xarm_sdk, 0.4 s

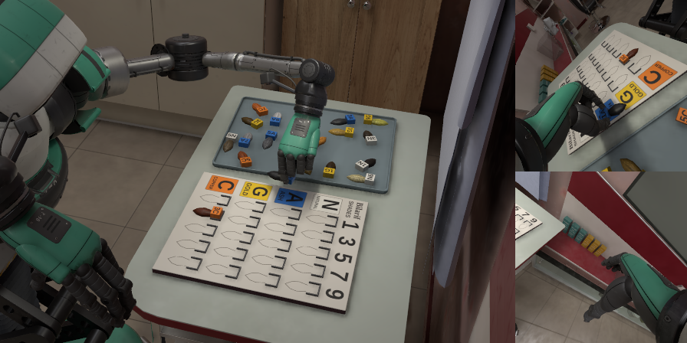R 420 -350 329, 0 0 -100, 100 0 0, 96, tips 15 -12 123, 21 106 124, 4 106 125, -13 107 122, -28 104 102. L 546 279 60, -1 5 -100, 10 99 5, 9, tips 15 -30 124, 17 -62 126, 7 -44 65, -10 -41 57, -22 -41 52. Base. Camera 752 -829 950, -19 76 -62, 97 26 2
right.set_servo_cartesian([419.7, -350.1, 328.7, -180.0, 0.0, 90.0])
right.set_gripper_position(850)
right.move_thumb(15.0, -12.0, 123.1)
right.move_index(21.1, 105.6, 124.2)
right.move_middle(4.0, 106.3, 125.3)
right.move_ring(-12.5, 106.7, 121.6)
right.move_little(-28.1, 104.4, 102.2)
left.set_servo_cartesian([546.1, 279.0, 60.1, 177.2, -0.6, 174.4])
left.set_gripper_position(75)
left.move_thumb(15.1, -29.5, 124.3)
left.move_index(17.1, -62.4, 125.5)
left.move_middle(6.7, -43.7, 65.0)
left.move_ring(-9.9, -40.8, 57.4)
left.move_little(-21.7, -40.8, 52.2)
base.move(0.0, 0.0, 0.0)

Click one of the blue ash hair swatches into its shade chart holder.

right.set_servo_cartesian([419.6, -350.1, 328.6, -180.0, 0.0, 90.0])
left.set_servo_cartesian([569.9, 212.0, 46.3, 174.0, -0.6, 179.4])
left.set_gripper_position(0)
left.move_thumb(17.8, -52.0, 116.5)
left.move_index(19.1, -41.1, 116.5)
left.move_middle(6.8, -44.7, 62.5)
left.move_ring(-9.9, -41.4, 56.6)
left.move_little(-21.7, -41.9, 51.0)
